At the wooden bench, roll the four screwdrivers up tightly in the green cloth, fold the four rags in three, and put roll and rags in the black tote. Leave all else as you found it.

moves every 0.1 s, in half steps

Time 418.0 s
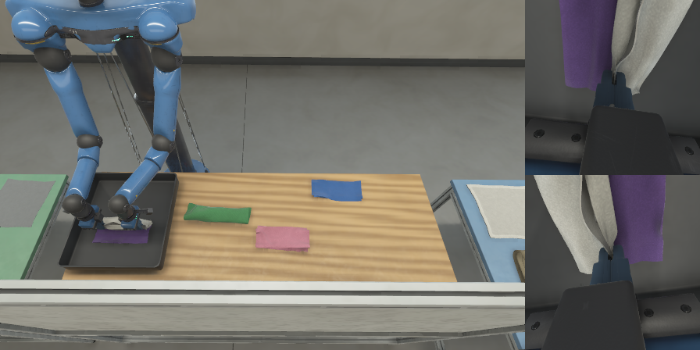C558 R322812373500600501500501400004e310755453 L365812373500600501500499600003e395750448

R500512476504500500500 L500512476504500500500
R500512478 L500512478504500500500
R500510478502500500500 L500510478504500498500
R498510478504500500500 L500510478
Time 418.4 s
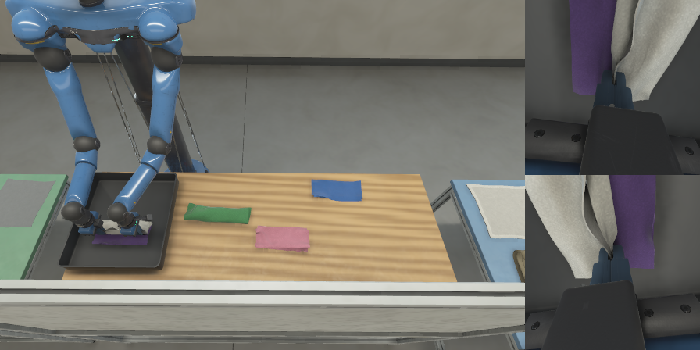C558 R322815368500600503500503400004e310751446 L365815368500600504500496600003e393745441

R498508480504500500500 L500508480502500500500
R500506486 L500506486
R500502492502500500500 L502502492502500500500
hold
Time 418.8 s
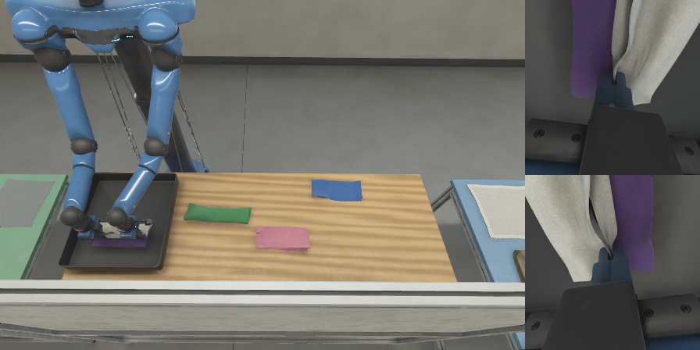C558 R322816365501600505500505400004e311748441 L365816365500600505500495600003e392742436

R500498500 L500498500
hold
hold
R500496502 L500496502
R500490504 L500490502
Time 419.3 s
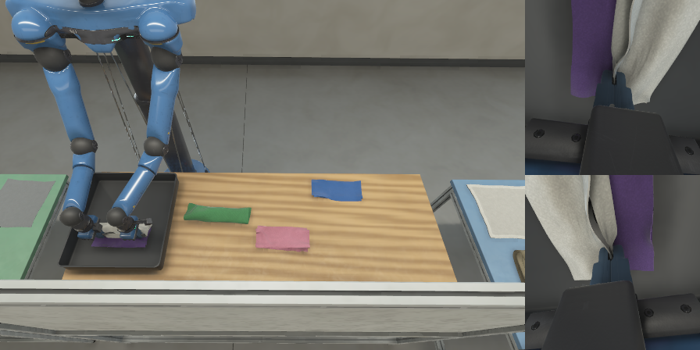C558 R322816365501600505500505400004e311748441 L365816365500600505500495600003e392742436

R500488504 L500488504
R500488504 L502488504
R500490504 L502492504
R500494502500500502514 L500494502500500500515
